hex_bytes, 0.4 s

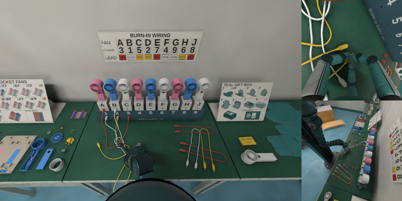R -58 696 293, 16 72 68, 92 -35 16, 1, tips 0 -13 150, 1 1 144, -11 6 150. Base. Head 0 46. Camera 726, 0 72 70, 100 0 0

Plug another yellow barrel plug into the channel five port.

88184C765800800800FEF80079E85688C83E88A78C83488D800800800800800
